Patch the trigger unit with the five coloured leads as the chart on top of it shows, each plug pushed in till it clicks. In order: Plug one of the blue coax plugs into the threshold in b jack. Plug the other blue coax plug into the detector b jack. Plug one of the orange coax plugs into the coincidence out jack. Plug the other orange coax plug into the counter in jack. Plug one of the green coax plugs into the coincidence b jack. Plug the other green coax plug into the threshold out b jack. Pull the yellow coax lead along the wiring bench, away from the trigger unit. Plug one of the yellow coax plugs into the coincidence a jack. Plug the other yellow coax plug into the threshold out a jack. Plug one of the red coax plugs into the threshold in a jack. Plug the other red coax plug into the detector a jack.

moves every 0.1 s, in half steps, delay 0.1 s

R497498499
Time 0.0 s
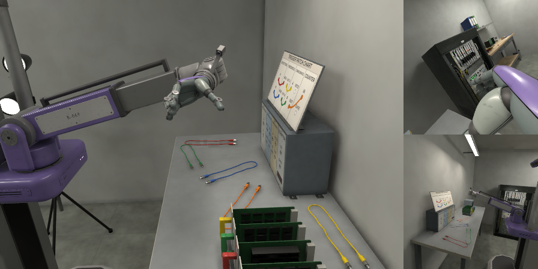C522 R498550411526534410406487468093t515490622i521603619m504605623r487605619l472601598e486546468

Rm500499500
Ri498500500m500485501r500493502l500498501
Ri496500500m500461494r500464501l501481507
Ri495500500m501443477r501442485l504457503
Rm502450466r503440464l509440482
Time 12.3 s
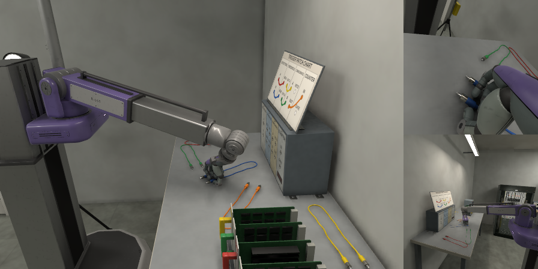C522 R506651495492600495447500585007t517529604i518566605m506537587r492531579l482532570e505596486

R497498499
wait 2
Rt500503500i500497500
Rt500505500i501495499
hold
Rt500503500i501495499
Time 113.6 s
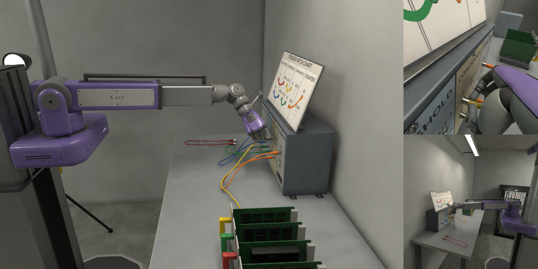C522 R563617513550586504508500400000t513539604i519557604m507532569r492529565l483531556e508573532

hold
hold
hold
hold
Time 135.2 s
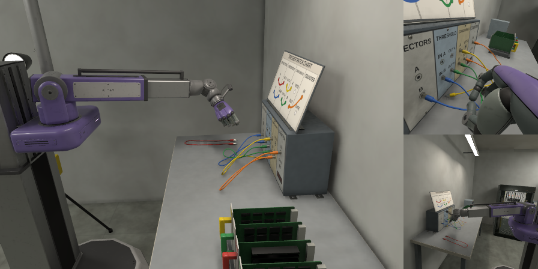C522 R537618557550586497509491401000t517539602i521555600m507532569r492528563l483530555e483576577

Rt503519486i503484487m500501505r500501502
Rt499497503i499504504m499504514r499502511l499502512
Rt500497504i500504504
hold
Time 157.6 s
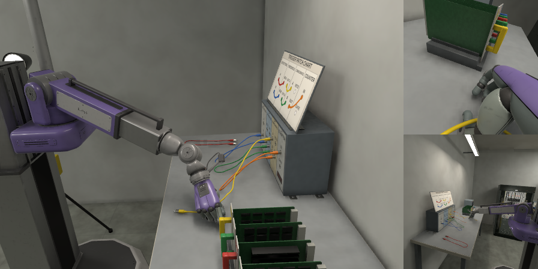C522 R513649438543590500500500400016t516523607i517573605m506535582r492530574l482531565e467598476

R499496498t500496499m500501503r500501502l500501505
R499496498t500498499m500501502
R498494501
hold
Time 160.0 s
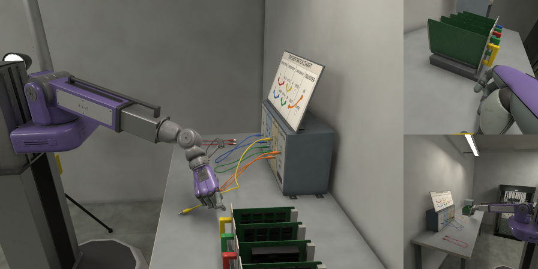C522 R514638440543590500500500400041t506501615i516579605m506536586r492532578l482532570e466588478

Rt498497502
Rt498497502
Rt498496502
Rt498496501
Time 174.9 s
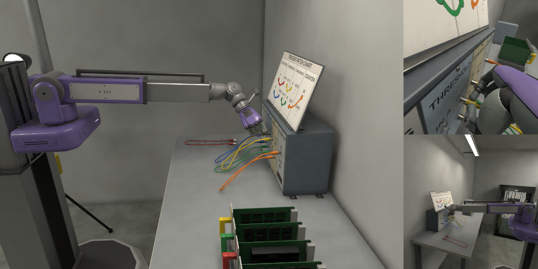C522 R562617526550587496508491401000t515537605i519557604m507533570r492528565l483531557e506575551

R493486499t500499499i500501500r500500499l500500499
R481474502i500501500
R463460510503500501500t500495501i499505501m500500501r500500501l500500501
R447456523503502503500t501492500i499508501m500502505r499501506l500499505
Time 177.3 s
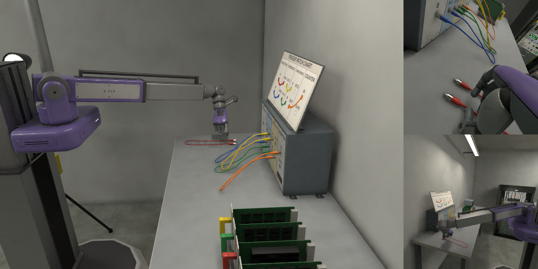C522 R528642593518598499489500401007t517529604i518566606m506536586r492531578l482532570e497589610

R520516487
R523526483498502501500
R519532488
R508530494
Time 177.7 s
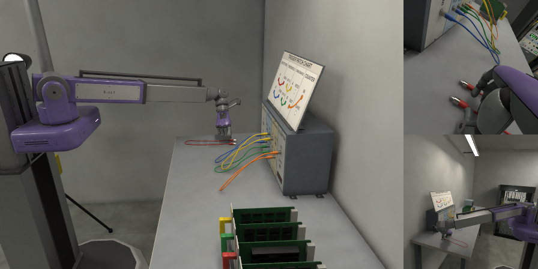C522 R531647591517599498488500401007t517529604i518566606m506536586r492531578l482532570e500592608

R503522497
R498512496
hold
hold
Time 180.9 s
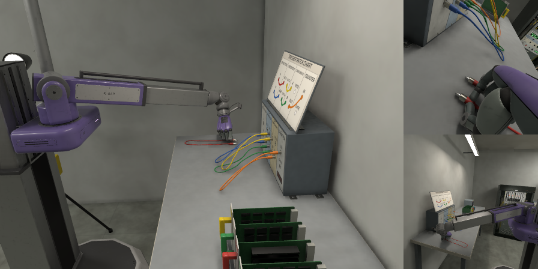C522 R532651591517598498488500401000t519538604i519556603m507532570r492529565l483531557e502597608

R500450491499500498500
R502432475499496494500
R504420455497494488500t502523480i505479482m500501499r499500498
R505418432495492483500
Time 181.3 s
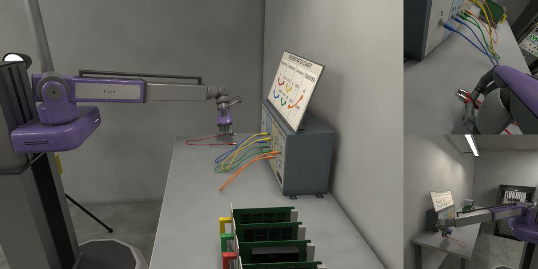C522 R533640588520598497490499400000t519538604i519556603m507532570r492529565l483531557e501589606

R509420415493492479500
R514428402493490479500
R518438396491490480500
R521446393489490479500
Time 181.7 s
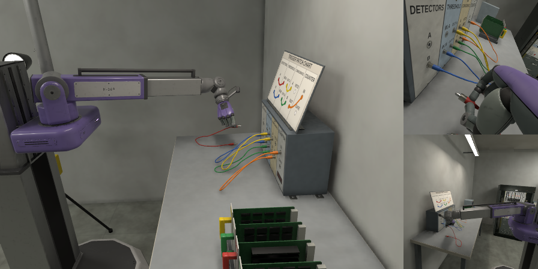C522 R536624570533594495496496400000t518538604i519556603m507533570r492528564l483531557e495577592

R525452391487490480500
R531466391486490482500
R539480394487492484500
R548504414488494488500
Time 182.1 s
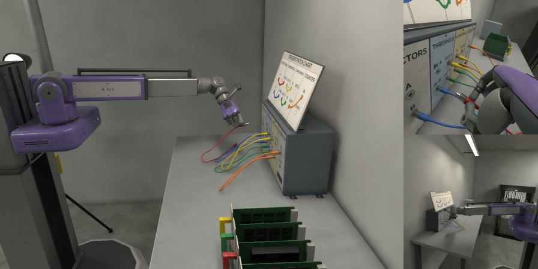C522 R543616548546588490503488401000t518538604i519556603m507533570r492528564l483531557e492574574

R552524440492496492500t502523478
R548532470496498495500
R537528490
R519514498
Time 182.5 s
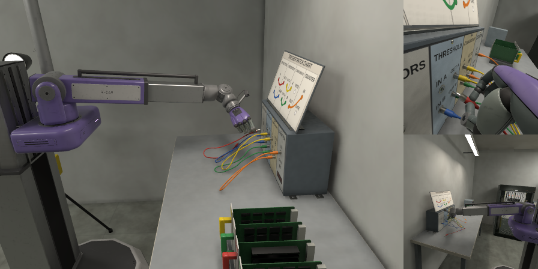C522 R553620537550586487504483402000t518538604i519556603m507533570r492528564l483531557e499579564

R506502498
hold
hold
R497498499
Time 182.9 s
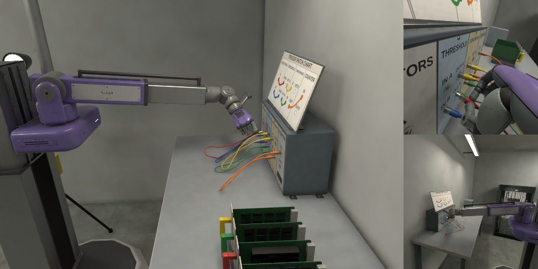C522 R555622537550586487504483402000t518538604i519556603m507533570r492528564l483531557e501581564

hold
hold
R498498501
hold
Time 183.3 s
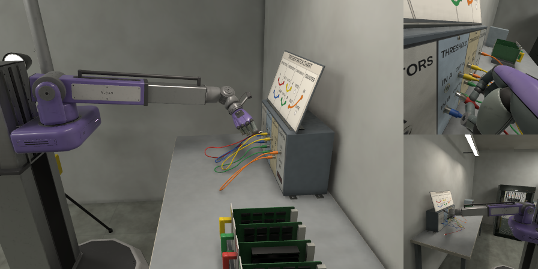C522 R555622537550586487504483402000t518538604i519556603m507533570r492528564l483531557e501582564

hold
hold
hold
R506494499500498500500
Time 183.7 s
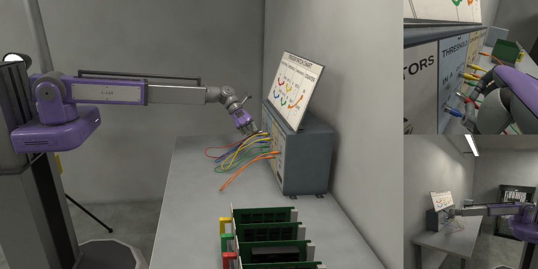C522 R555622537550586487504483402000t518538604i519556603m507533570r492528564l483531557e501582565

R513490499500496500500
R514490498
R513494499
R511498500
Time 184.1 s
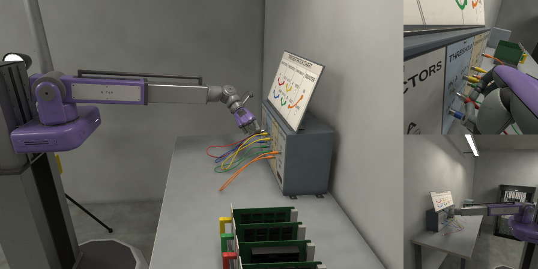C522 R558621538550586488506483402000t518538604i519556603m507533570r492528564l483531557e503581564

R510498498
hold
R502498499i505479484
hold
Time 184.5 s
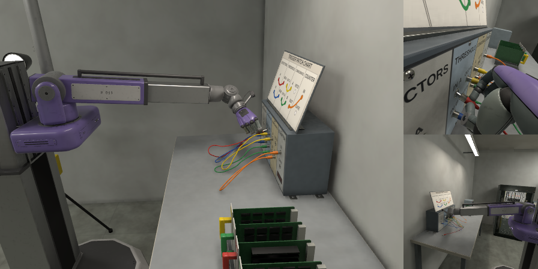C522 R559620537550586488506483402000t518538604i519556603m507533570r492528564l483531557e505581564

hold
R502494499
R503490501
R503486503
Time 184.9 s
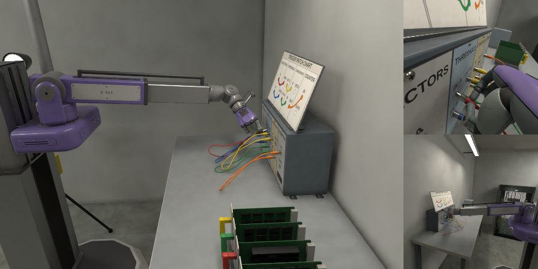C522 R560620537550586488506483402000t517538604i519556604m507533570r492528564l483531557e505581564

R505486502
R508486503
R512490503
R515494504
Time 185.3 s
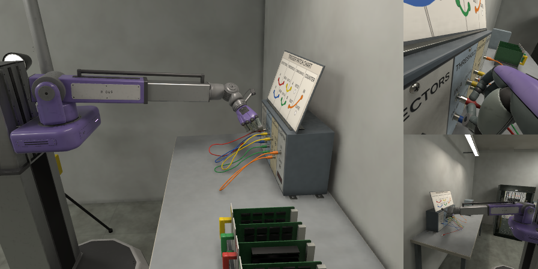C522 R560618538550586488506483402000t516538604i519556604m507533570r492528564l483531557e506579565

R517496504
R517498504
R519500503t506522481i506477478
R520502502
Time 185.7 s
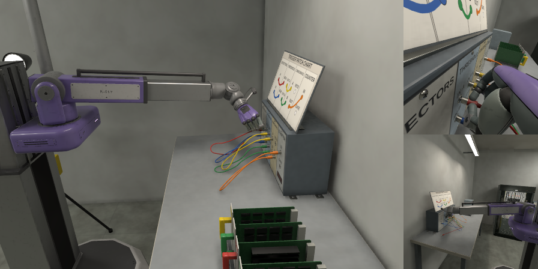C522 R561617538550585488505483402000t514539604i519557605m507533570r492528564l483531557e507578565

R519502503
hold
hold
hold
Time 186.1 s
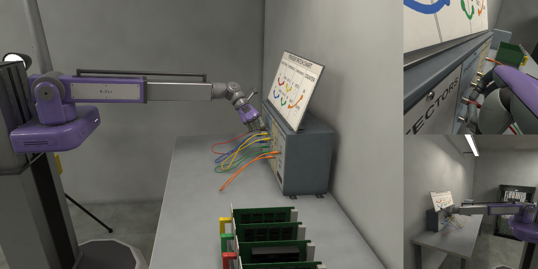C522 R562617538550585488505483402000t514539604i519557604m507533570r492528564l483531557e509578565

hold
hold
hold
hold
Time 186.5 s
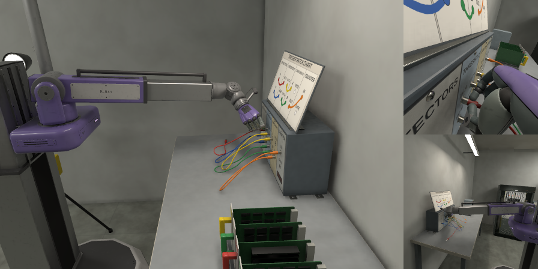C522 R562617538550585488505483402000t514539604i519557604m507533570r492528564l483531557e509578565

hold
hold
hold
hold
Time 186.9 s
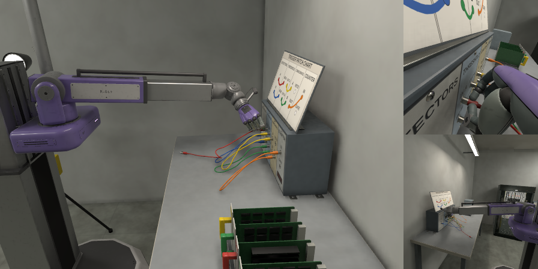C522 R562617538550585487505483402000t514539604i519557604m507533570r492528564l483531557e509578565

hold
hold
hold
hold
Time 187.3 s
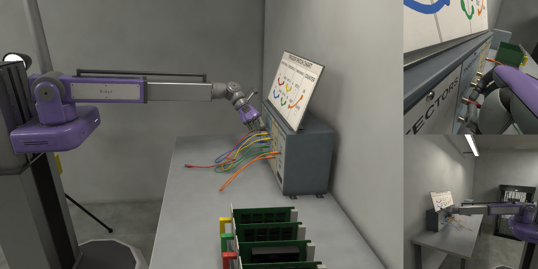C522 R562617538550585487505483402000t514539604i519557604m507533570r492528564l483531557e509578565

hold
hold
hold
hold
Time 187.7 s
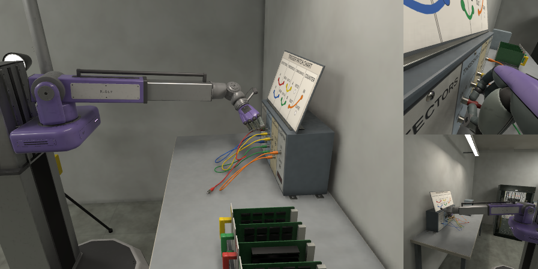C522 R562617538550585487505483402000t514539604i519557604m507533570r492528564l483531557e509578565

hold
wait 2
R506500499t505518487i504482485
R499498498500500500500t502507496i502493496r500500499
R499498498t500499500i500501500r500500501
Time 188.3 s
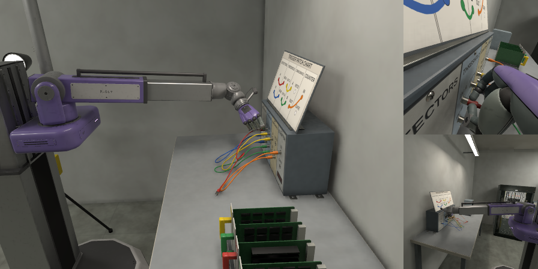C522 R562617538551585488505483402000t514539604i519557604m507533570r492528564l483531557e508578565

R499496498r499500500
R491486500i499501500r500500499
R481472502500498500500t500499499i499501500r500500499
R463458501496492502500t500497500i499503501
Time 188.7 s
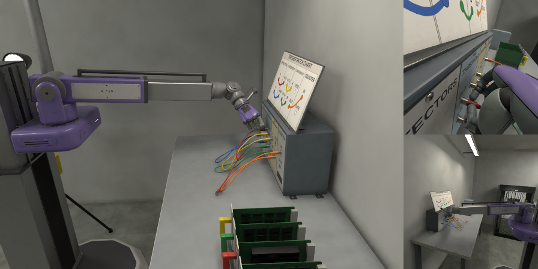C522 R561616538551585487505483402000t514537605i519558604m507533570r492528565l483531557e506576566

R448448496493484503500t501493501i499507501m500500504r500500503l500500502
R441454484485470505500t502493501i499507501m500501505r500501506l500500505
R444466472476456506500m500502511l499501510
R453480466473448508500t502498499i500502500m500501506l500501506
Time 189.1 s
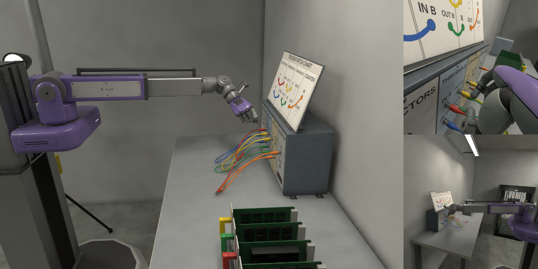C522 R553607538550586488517477404002t515531605i518564605m507533573r492529568l483531559e495571563

R459488466470446506500m500500507r499501503
R461494467470446506500m500501506r499501503l500501502
R463496466472448506500r499501503
R467498464473448508500r500501503l500501502
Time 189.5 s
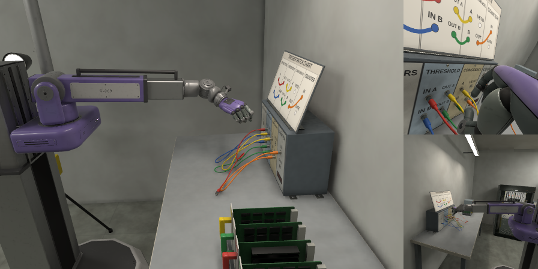C522 R544605531550586489552460424006t517529604i518566605m507534582r492530573l482531565e477571551

R469500463471446508500m500501502r500501503l500501502
R470502465471446508500m499501502r500501503l500500505
R470502467473448508500m499501502l500500504
R473502468475452507500m500501501
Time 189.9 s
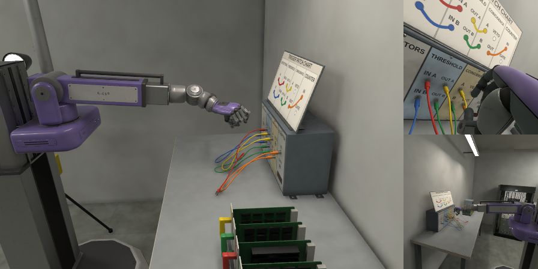C522 R538605524549587490577452458006t517529604i518566605m507535586r491531577l482532568e465572536

R476502471476458506500
R477502473476460506500
R478502475479460507500
R478502475479460507500
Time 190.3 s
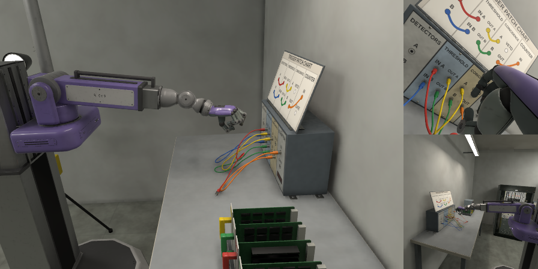C522 R533606518548587490587451493007t517529604i518566605m507536587r491532579l482532570e459572523

R478504475477456508500
R476504471473450508500
R476504469471446508500
R475504467472446510500
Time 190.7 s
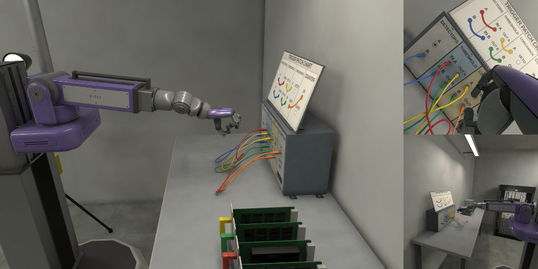C522 R528607512546588489586458528007t517529604i518566605m507536587r491532579l482532570e457571511

R475504467471446513500
R473506468471446513500
R473506468471444515500
R475506467472446516500
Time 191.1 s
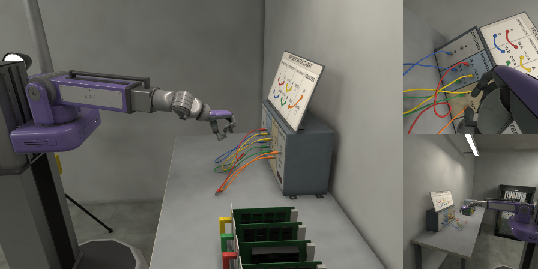C522 R523608506544589488571474566007t517529604i518566605m507536587r491532579l482532570e460568498

R477508467473446518500
R477508468473446518500
R477508468473446518500
R477510468474448520500
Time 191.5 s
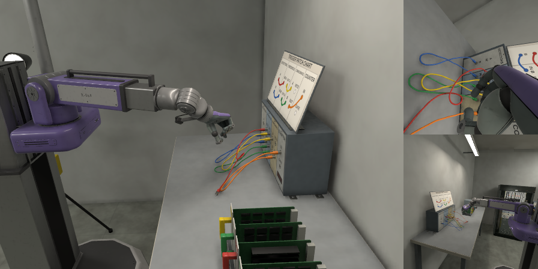C522 R518610499540591487541495591007t517529604i518566605m507536587r491532579l482532570e466563488

R477510467475446522500
R477510468477446523500
R479512468477446523500
R480514469478446525500
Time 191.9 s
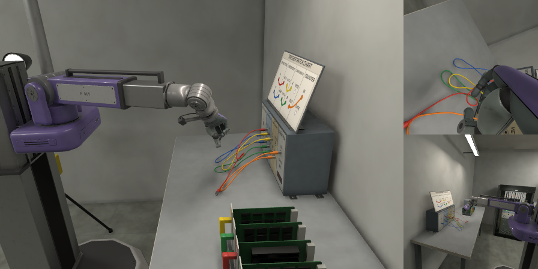C522 R514612493534593485504515599007t517529604i518566605m507536587r491532579l482532570e476560482

R482516469479448527500
R484518468479446527500
R486522467482446528500
R486528467484446529500
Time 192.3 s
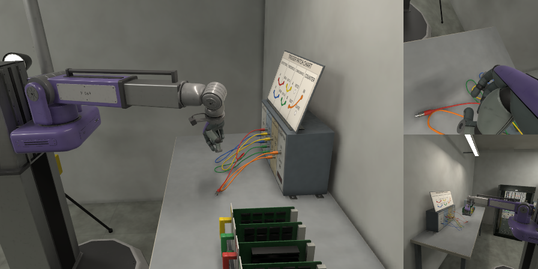C522 R510615486525595482463526589007t517529604i518566605m507536587r491532579l482532570e487560480

R490540463485448531500
R498556461488448532500
R510572463492458527500
R520582470495476518500
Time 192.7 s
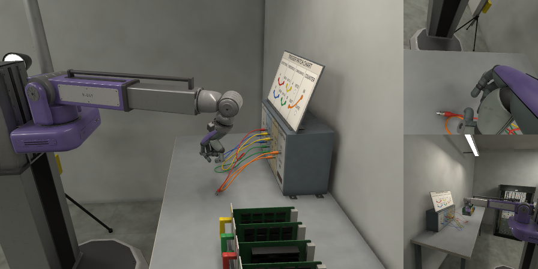C522 R508624479513597481429522566007t517529604i518566605m507536587r491532579l482532570e500568481

R517576479497490508500
R511560491
R503536497
hold
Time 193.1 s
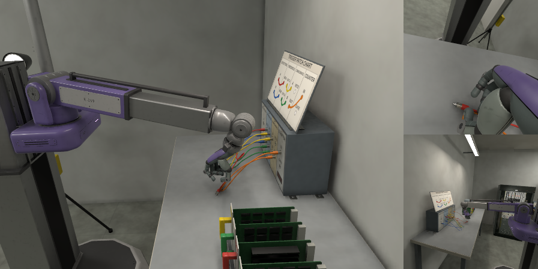C522 R511639474507598480420517557007t517529604i518566605m507536587r491532579l482532570e509582479

hold
hold
hold
R495512498504500505500
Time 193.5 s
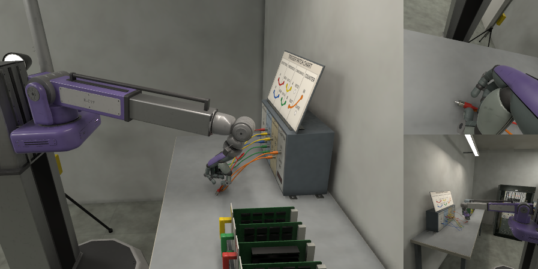C522 R511641474507598480420518557007t517529604i518566605m507536587r491532579l482532570e509584479

R492526497506500508500
R492536497507502512500
R494534496510502513500
R497530497508500509500
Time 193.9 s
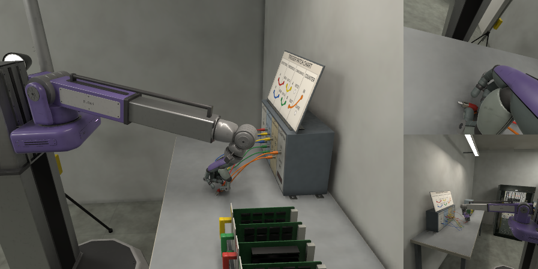C522 R510647474501599484419510558007t517529604i518566605m507536587r491532579l482532570e510589477

R497522499504500505500
R501512506
R503504512
R505500515
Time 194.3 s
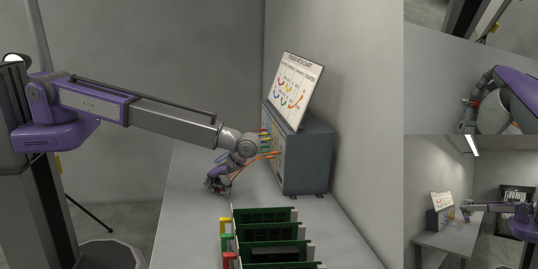C522 R510651474497599487419505558007t517529604i518565605m507536587r491532579l482532570e513595475

R505500515
hold
R502500504
Ri499502501
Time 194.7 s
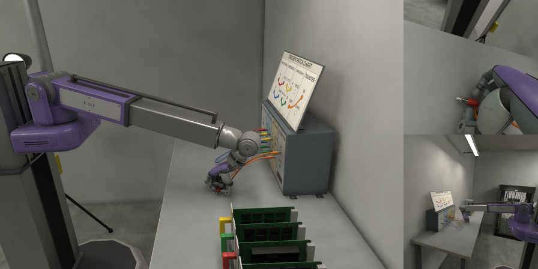C522 R511651477497599487419505558006t517529604i518565605m507536587r491532579l482532570e514595478

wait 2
Rt500503500i500497500
Rt500505500i500496500
R498500501
Rt500503500i500495499
Rt500502500i501495499
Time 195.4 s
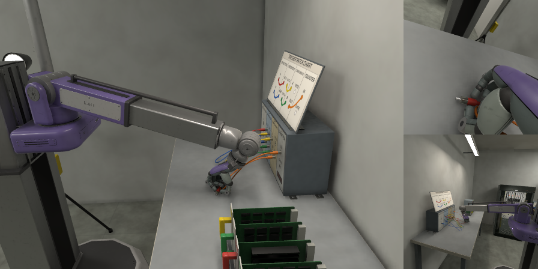C522 R511651477497599487419505558001t517533604i518562605m507536587r491532579l482532570e514595478

Rt500502500i501495499
Rt501503498i501496498r500499499
R498502501t502514492i503487491m500499497r500499496l501500498
R500504500t503523485i505480484m500498496l502499496
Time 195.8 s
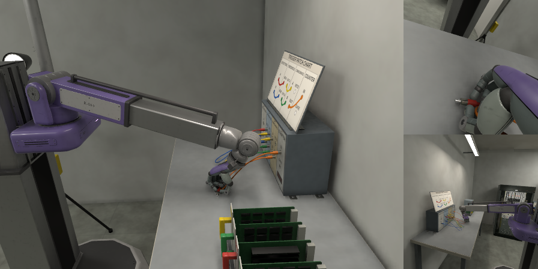C522 R511651477497599487419505558000t517534604i519558604m507536587r491532579l482532570e514595478

R500504500t503525482i505479482m500498496r500499496
R497506499i505480484m500498496r500499496l502499496
Rm500498496r500499496l501499496
R498504501t503525482m500499496r500499496l501499496
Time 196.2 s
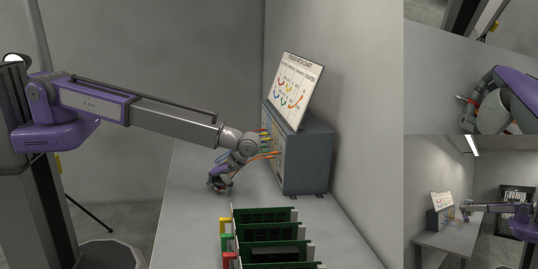C522 R511652477497599487419506558000t518536603i520555601m507534582r491530575l483531566e514596478

Rm500499496r500499496l501499496
Rm500499496r500499496l501500497
Ri505479482m500499496r500499496
Rm500499496r500499496l500501498
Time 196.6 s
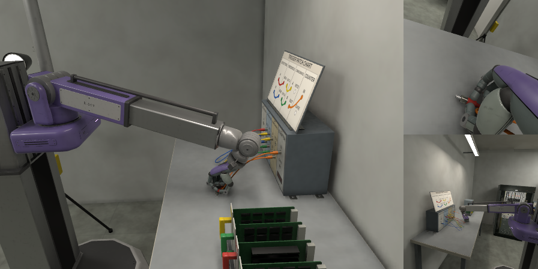C522 R511652477497599487419506558000t518537604i519556602m507532577r492529570l484530560e514595478

hold
Rm500500497r500500496l500501498
hold
hold
Rm500501498r500500497
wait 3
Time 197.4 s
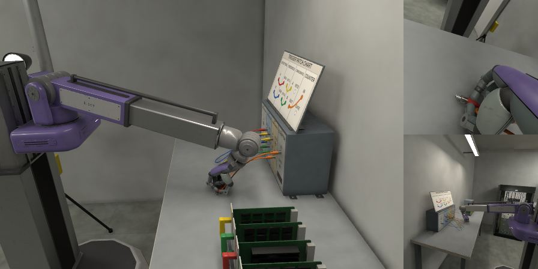C522 R511652477497599487419506558000t518537604i520556602m507533570r492528564l483531556e514595478

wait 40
R498492501
R496484502
R491468508t503523482i505480483
R484450518t502519486i504483487m500499499r500500497l500500499
